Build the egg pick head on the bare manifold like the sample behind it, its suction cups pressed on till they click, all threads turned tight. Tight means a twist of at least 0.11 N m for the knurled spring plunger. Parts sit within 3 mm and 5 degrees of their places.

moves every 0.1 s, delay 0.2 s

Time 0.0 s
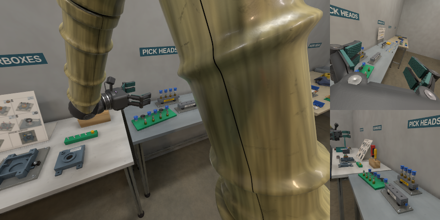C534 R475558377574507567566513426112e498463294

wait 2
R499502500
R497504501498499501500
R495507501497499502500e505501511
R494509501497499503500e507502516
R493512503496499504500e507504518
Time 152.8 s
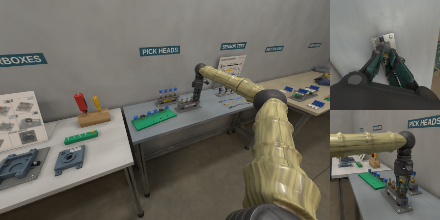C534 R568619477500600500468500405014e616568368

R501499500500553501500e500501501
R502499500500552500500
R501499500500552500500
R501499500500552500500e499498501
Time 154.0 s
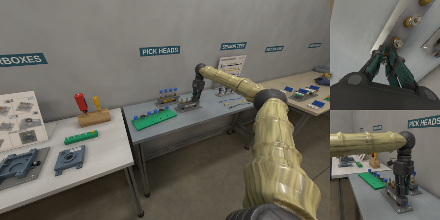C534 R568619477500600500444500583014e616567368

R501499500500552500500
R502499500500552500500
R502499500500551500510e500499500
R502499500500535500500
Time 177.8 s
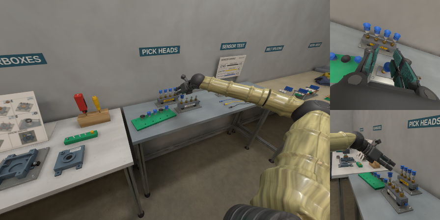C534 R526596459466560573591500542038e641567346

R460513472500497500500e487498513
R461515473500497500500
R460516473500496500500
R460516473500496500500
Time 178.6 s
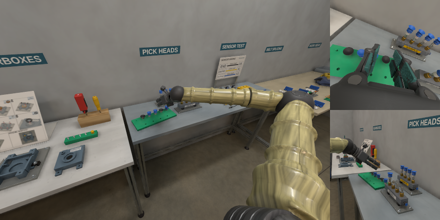C534 R494607437461560570587500549038e629563358

R473515489500498500500
R483511497
R492507502
R496504502
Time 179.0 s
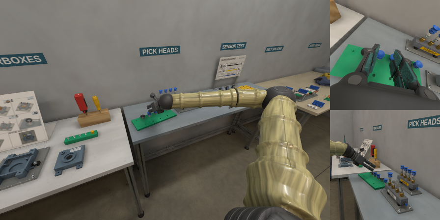C534 R479615430459560568585500552038e619562365

R498502501
hold
R500499500
hold
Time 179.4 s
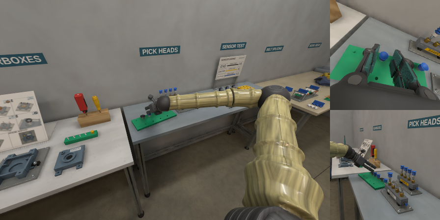C534 R477617431458560568585500552038e616562367

hold
hold
R497503504
R494507509
R491511513
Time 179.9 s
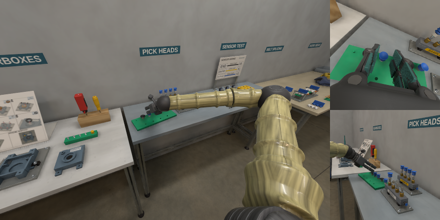C534 R476618432458560568585500552038e616562367

R490512515
R492511513
R493509509
R496506505
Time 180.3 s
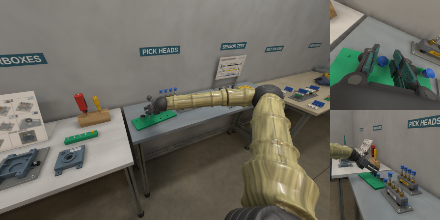C534 R473622437458560568585500552038e612562370

R498503503
hold
hold
R499499499500500500462
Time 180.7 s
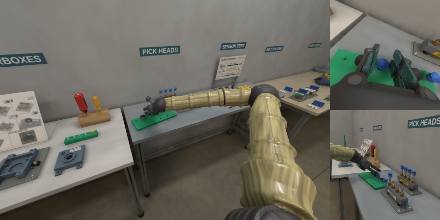C534 R472625440458560568585500552038e609563371

hold
hold
hold
hold
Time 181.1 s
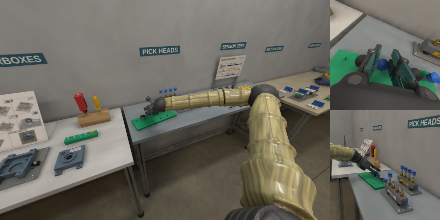C534 R472625440458560568585500552028e609563371

hold
R500487500e504499498
R502474501e506495496
R510465503500501500500e512491492
R519462507500502500500
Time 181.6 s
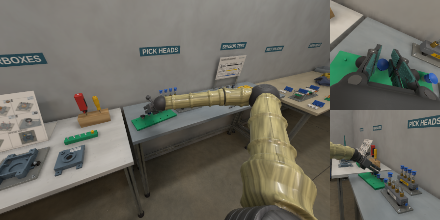C534 R472621440458560568585500552028e609563371

R530466513500502500500
R539473517500503500500
R543479518500503500500
R544482518500503500500e527506481
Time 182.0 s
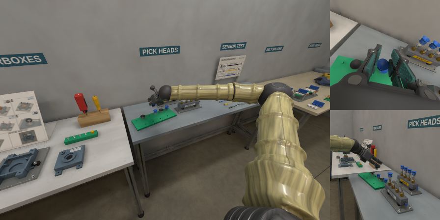C534 R485605445460560569587500550028e620559364

R544484519500503500500e527510481
R546486519500503500500e525510481
R546487519500503500500e522509482
R546489519
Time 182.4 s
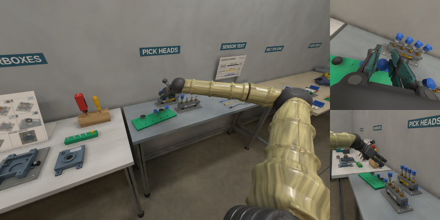C534 R502599452463560570589501546028e629561358

R546491520501503499500
R547492519501503499500
R546493519500503500500
R545495519500503500500
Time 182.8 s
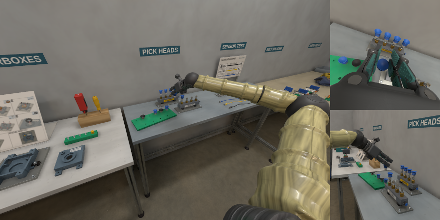C534 R525594462466560572590500543028e640566348

R539498516500503500500
R531501513
R520503508
R511504504501501499500
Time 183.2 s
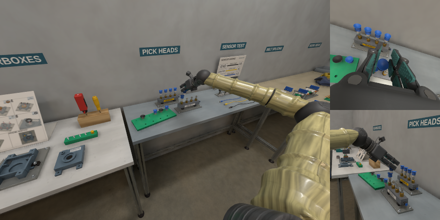C534 R542593469468560573592501540028e645569342

R503503501
hold
R498499499
hold
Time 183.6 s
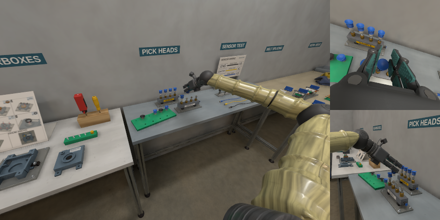C534 R545595470469560574592500539028e646570341

hold
hold
hold
hold
hold
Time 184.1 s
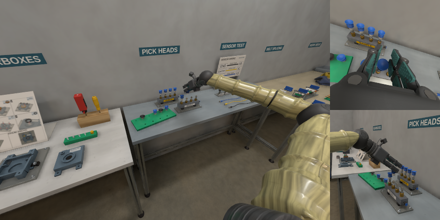C534 R545595470469560574592499539028e646570341

hold
hold
hold
hold
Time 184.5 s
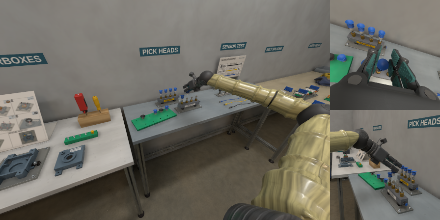C534 R546595470469560574592500539028e646570341

hold
hold
hold
hold
R499499499
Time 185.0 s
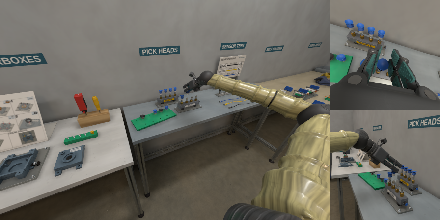C534 R545595470469560574592500539028e646570341

R499499499
hold
hold
R500502500
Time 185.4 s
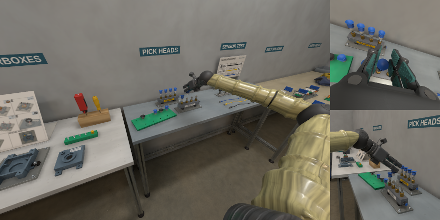C534 R545595470469560574592500539028e646570341

R499506501
R499511500
R499513500
R499513499
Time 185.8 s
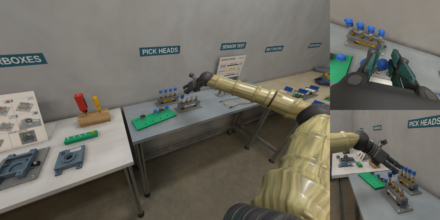C534 R545598470469560574592499539028e646570341

R499511499
R499508499
R499505499
R499502499
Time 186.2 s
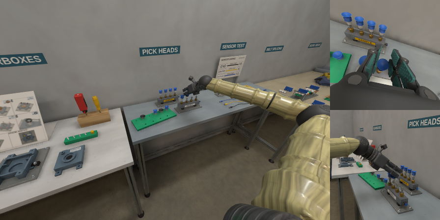C534 R545603470469560574592499539028e646571341

hold
hold
R499503499
R499508500
R498512501
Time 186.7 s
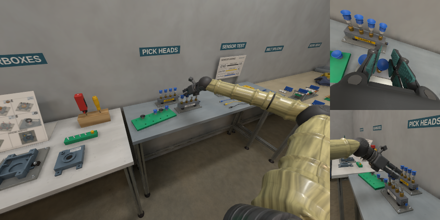C534 R545604470469560574592499539028e646571341

R498516501
R499517501498500501500
hold
hold
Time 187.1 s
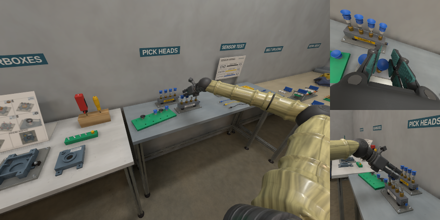C534 R545604471469559575592499539028e646572342

R498508500
R499502500
R499498499
R498495499
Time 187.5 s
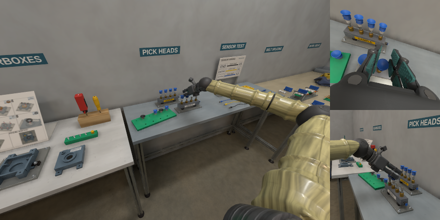C534 R546604471469560574592500539028e646571342

R498495499
hold
hold
R498496499500500500510
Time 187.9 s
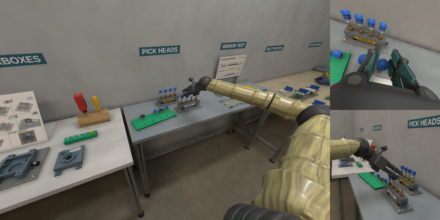C534 R545604470469560573592500539028e645571341

R498497499500500500507
R499498499
hold
hold
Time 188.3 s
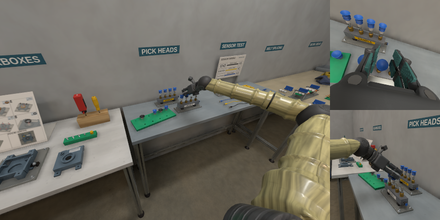C534 R544604470469560573592500539035e645571341

hold
hold
hold
hold
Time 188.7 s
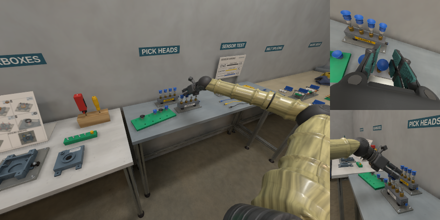C534 R545604470469560573592500539035e645571341

R499488500
R497478498
R484479488501499500500e498498502
R470487478501497500503e496498504
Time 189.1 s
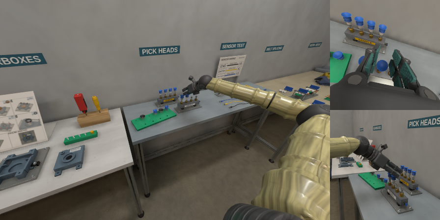C534 R545601470469560573592500539035e646571341

R461498474500497500500e495498506
R459504473500497500500e493498508
R460511473500497500500
R460513473500497500500
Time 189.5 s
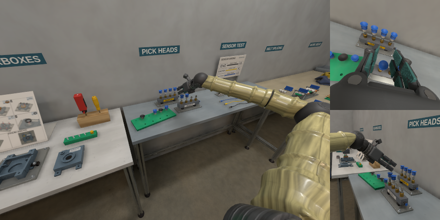C534 R531597461466560572591500542038e644569343

R460515474499496500500
R462515475499496500500
R463517476500497500500
R461517475500497500500
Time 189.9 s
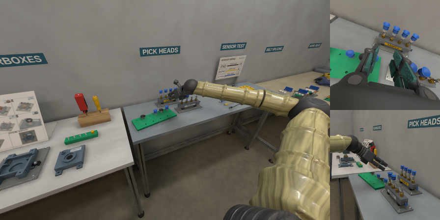C534 R515602451463560571589500546038e640567348

R459517476500496500500e481497517
R461518479500496500500e479498518
R467518485e480498517
R474515491
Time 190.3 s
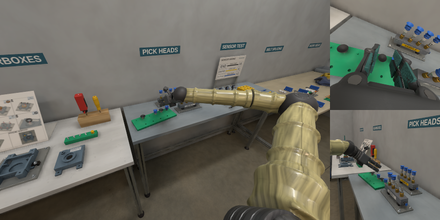C534 R496611439459560569586500551038e631565357

R483511496500499500500
R491508501
R496504503
R498501502
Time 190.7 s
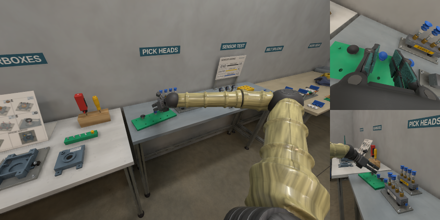C534 R488617438459560568585500552038e625564361

hold
hold
hold
hold
hold
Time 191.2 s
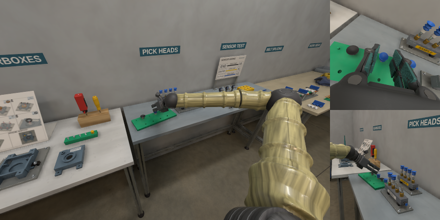C534 R487617438458560568585500552038e624564362

hold
hold
R501500500
hold
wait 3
